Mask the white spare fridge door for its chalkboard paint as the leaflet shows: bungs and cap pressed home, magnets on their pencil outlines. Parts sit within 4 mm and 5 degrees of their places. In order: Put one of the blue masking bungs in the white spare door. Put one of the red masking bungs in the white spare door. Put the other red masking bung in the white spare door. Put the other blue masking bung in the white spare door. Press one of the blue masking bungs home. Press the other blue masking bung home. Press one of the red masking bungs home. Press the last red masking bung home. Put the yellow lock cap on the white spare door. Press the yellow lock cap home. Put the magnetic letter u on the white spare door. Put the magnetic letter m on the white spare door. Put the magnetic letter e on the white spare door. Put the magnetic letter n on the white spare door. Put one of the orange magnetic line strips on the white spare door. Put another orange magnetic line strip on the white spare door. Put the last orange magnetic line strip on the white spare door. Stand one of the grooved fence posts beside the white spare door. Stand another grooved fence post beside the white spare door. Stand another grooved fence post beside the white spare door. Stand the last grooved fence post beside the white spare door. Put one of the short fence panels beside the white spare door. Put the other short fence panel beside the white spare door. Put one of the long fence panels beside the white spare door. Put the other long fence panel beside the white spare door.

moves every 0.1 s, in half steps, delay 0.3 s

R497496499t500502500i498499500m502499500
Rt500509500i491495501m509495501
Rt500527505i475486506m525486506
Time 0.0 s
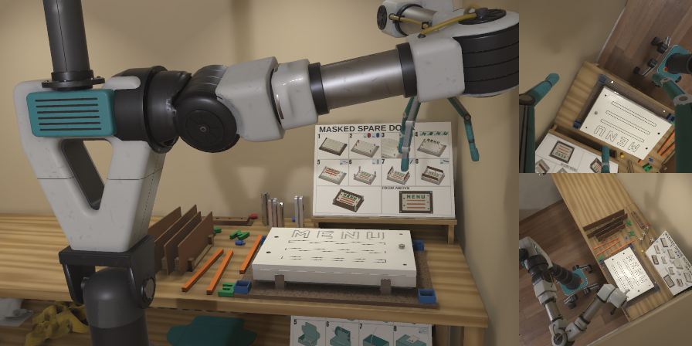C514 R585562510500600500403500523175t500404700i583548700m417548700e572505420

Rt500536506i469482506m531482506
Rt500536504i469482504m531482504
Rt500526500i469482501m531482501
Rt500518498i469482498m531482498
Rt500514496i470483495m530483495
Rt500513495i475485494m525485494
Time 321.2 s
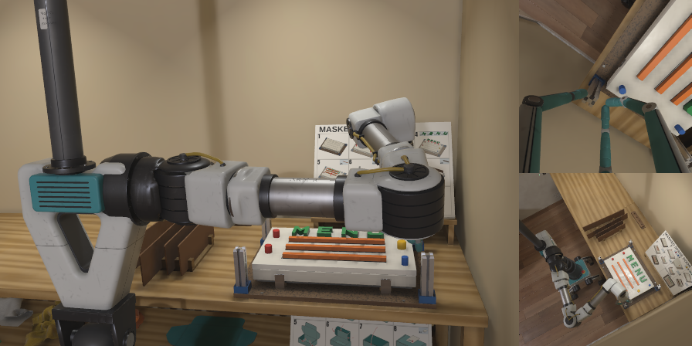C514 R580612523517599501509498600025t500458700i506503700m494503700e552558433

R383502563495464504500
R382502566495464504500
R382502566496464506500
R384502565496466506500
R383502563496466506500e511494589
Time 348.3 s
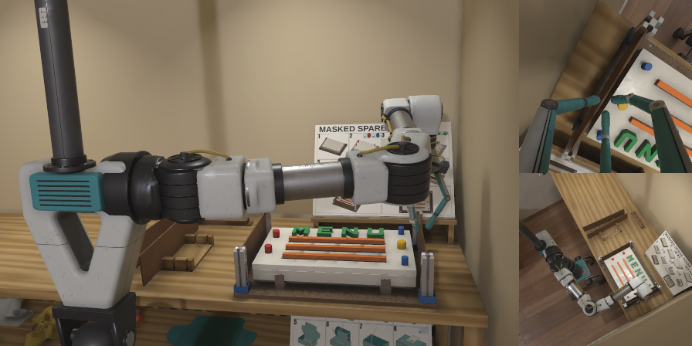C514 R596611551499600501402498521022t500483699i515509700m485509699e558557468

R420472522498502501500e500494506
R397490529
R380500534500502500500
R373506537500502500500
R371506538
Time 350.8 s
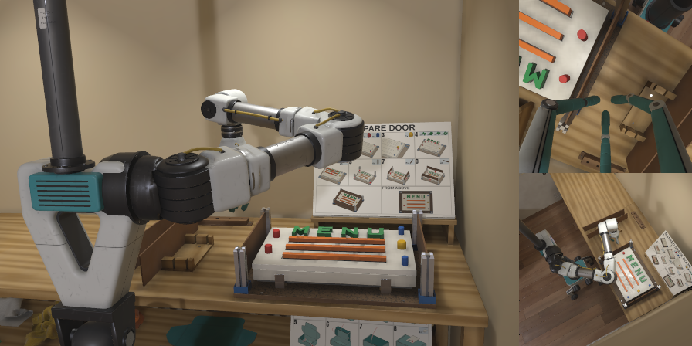C514 R472609590500600500404500528022t500483699i515509700m485509699e537550526

R370508536e414496574
R371506538501502502500e410496570
R371506538
R371506538500502500500
R371506538502502499500
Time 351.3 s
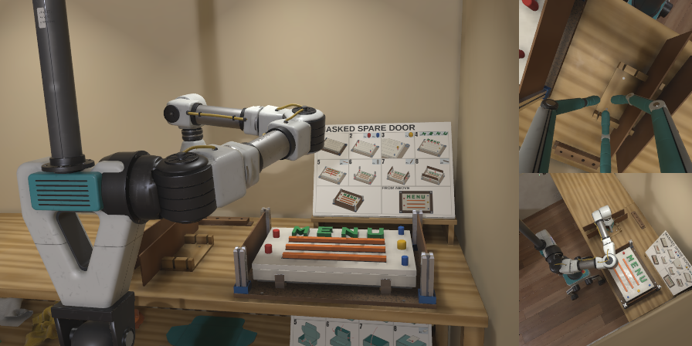C514 R447611597500600500404500528022t500483699i515509700m485509699e521548541

R374508537
R384510533503502501500
R403520527
R429534521e436516522
R453546513e457520516
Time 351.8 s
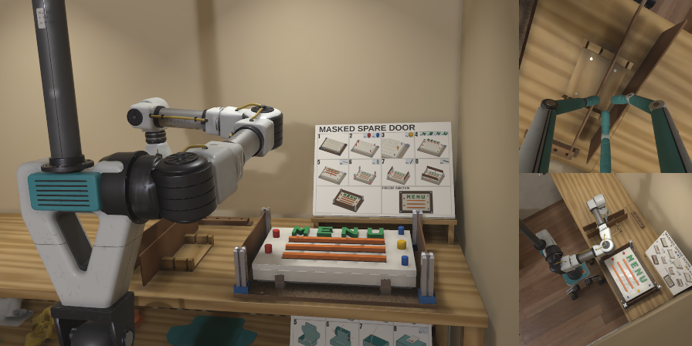C514 R419613606500600500405500530022t500483699i515509700m485509699e498548556

R474550506
R487542501
hold
R497508497500500500500
R497500499
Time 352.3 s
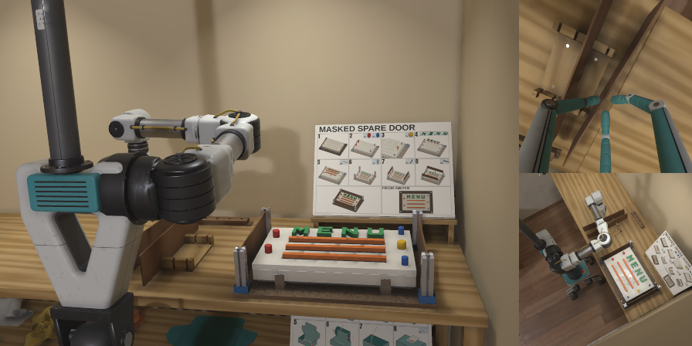C514 R407621610500600500405500530022t500483699i515509700m485509699e484552560

hold
hold
R498516496
R498534494500502500500
R498546494
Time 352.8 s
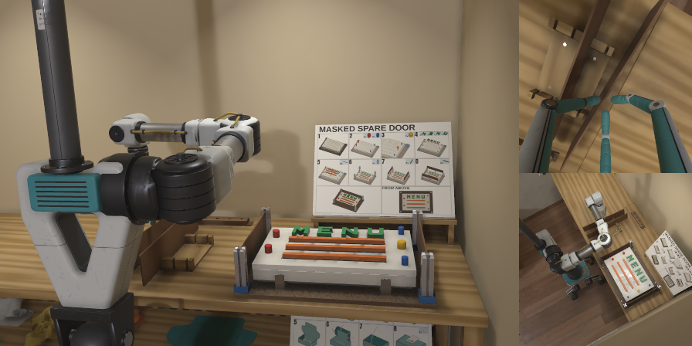C514 R406624610500600500405500531022t500483699i515509700m485509699e484554561

R497544497
R497530497
hold
hold
hold
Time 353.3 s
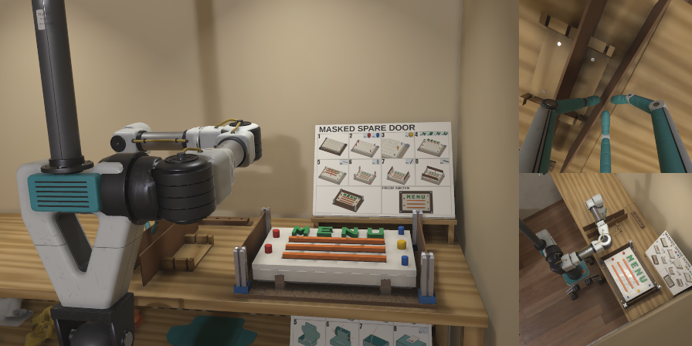C514 R406631610500600500405500531022t500483699i515509700m485509699e484558561

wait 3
R499500498
hold
hold
Rt500504500i495497500m504498500
hold
Rt500505500m504498500
Rt500505500i495497500m504498500
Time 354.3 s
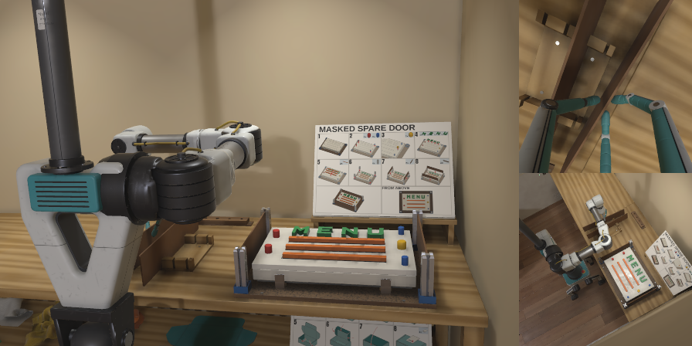C514 R406633610500600500405500531022t500483699i515509700m485509699e484559561

Ri495497500m503498500
Rt500505500i495497500m503498500
Rt500499500i500499499m503498500
R497498499t500499500m504497500
hold
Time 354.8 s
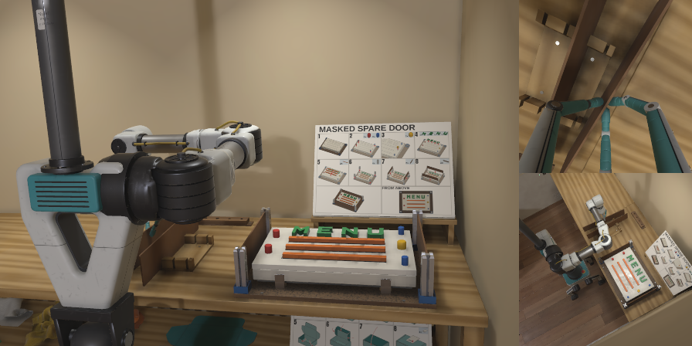C514 R406633610500600500405500531008t500490699i508505700m491506699e484559561

Rt500501500m504497500
Rt500505498i495497498m505497498
Rt500515494i483490493m516490492
Rt500524490i472484486m527484485
Rt500525489i470483483m529482482
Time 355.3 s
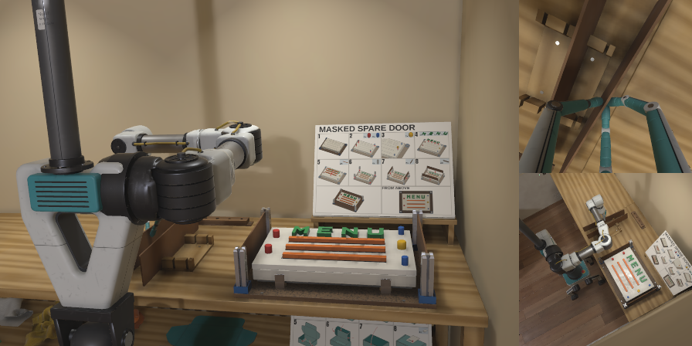C514 R406633610500600500405500531005t500489700i508504699m495503700e484559561

Rm529482482
hold
Rt500524490m529482483
hold
hold
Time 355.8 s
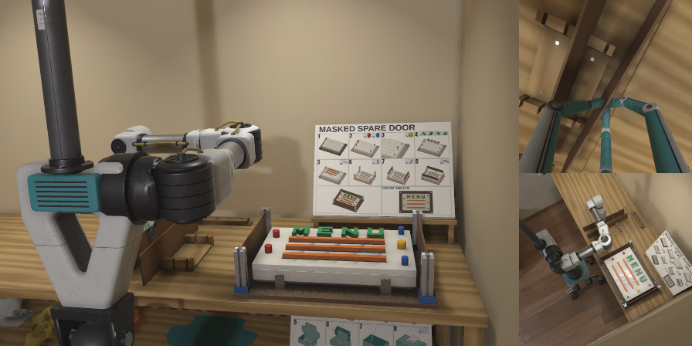C514 R406633610500600500405500531000t500492698i504503698m497503698e484559561

hold
hold
hold
hold
hold
hold
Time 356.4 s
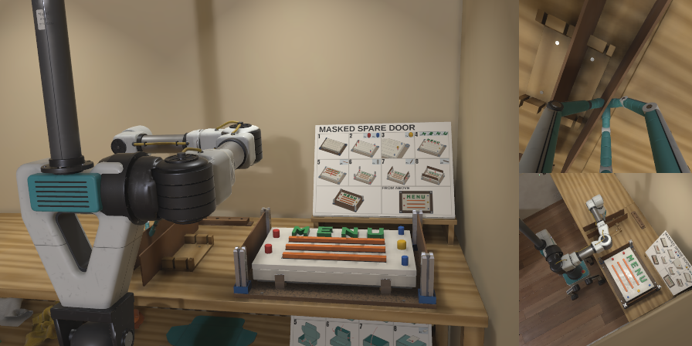C514 R406633610500600500405500531000t500492698i504503698m497503699e484559561

hold
R497484499
R497460499
R499428498
R501398497e500442496
R514380497500504500500
R531376496499510498500
R553390493499516498500
R579406493500524500500
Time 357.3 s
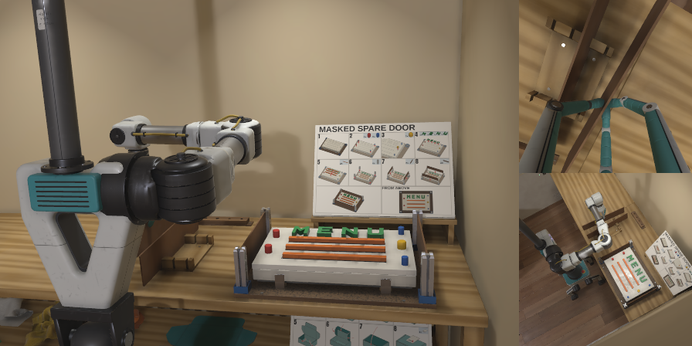C514 R407620610500600500405500531000t500492698i504503698m497503699e485550560

R600428491500530500500
R619448490500536500500e588478462
R627466489499538498500e592484456
R632476489499540498500e592490451
R632480489499540498500e591496447
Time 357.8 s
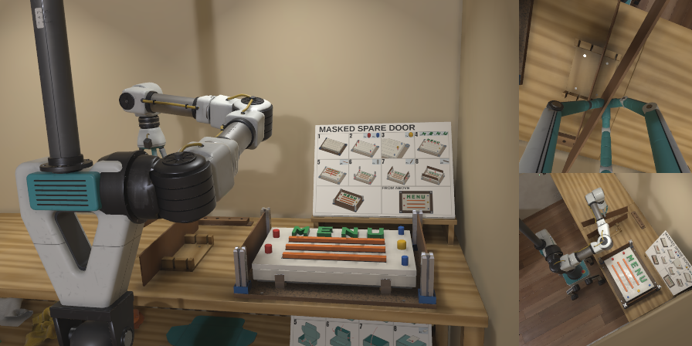C514 R420600609500600501410500544000t500492698i504503698m497503699e494542556

R634482488500540500500e589496444
R634482488500540500500
R634480488500540500500
R632478489499540498500
R632480489499540498500
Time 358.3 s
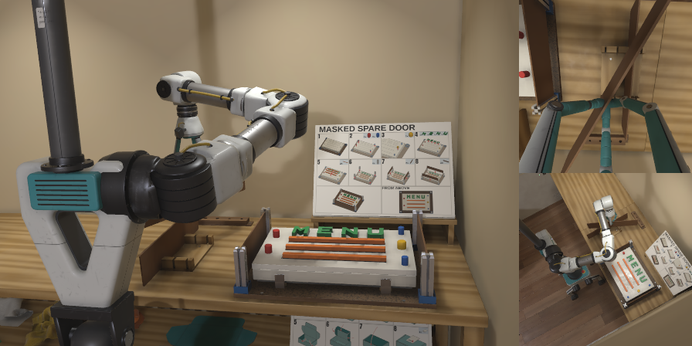C514 R449595607500600501427500568000t500492698i504503698m497503699e515540545

R632482489499540498500e558502441
R634482488500540500500e555502440
R634480488500540500500e549496441
R634482488499540498500
R634480488499540498500
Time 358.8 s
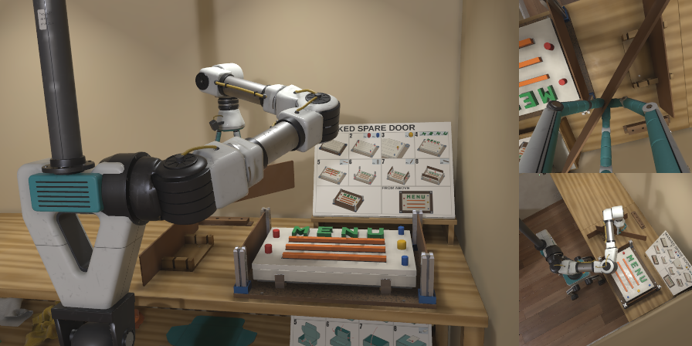C514 R479591605500600500451500587000t500492698i504503698m497503699e530540532

R632480489499540498500
R632480489499540498500
R634480488499540498500
R632480489501540497500e519498468
R632482489502540499500e516498472
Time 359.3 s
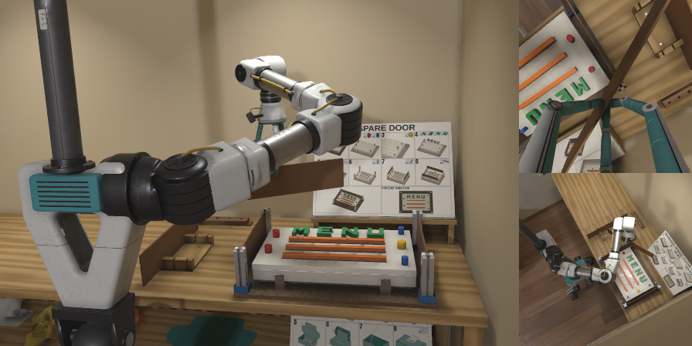C514 R511588603500600500482500598000t500492698i504503698m497503699e541540518

R623490488502536499500e512496478
R606506489499532498500
R581530492499526498500
R559552495501518497500
R535564496501512497500
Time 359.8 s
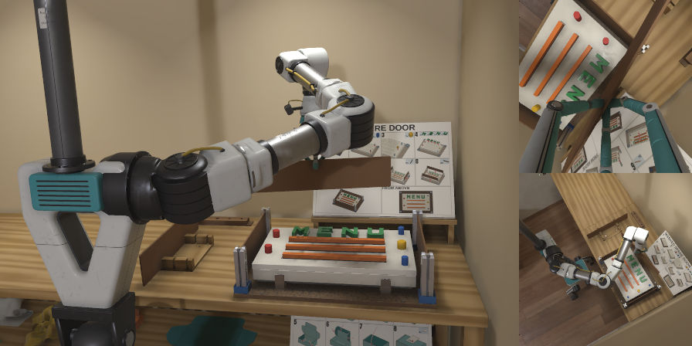C514 R538585601500600500509500600000t500492698i504503698m497503699e544540513

R518562497
R505546496
R497524497
R497506497
hold
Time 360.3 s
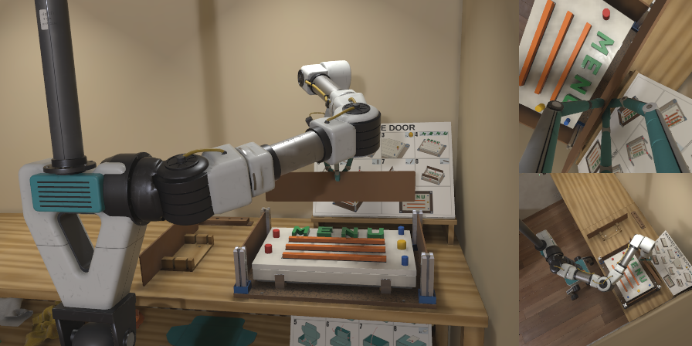C514 R552596600500600500523500597000t500492698i504503698m497503699e546545510

hold
hold
hold
R495494498
hold
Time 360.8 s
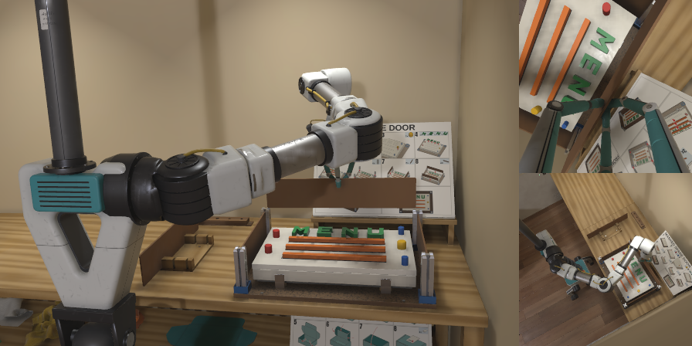C514 R552599600501600500523500597000t500492698i504503698m497503699e547546509

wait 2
R496496502500502500500
R495498504501504497500
R493504503
R494510500
R493512499
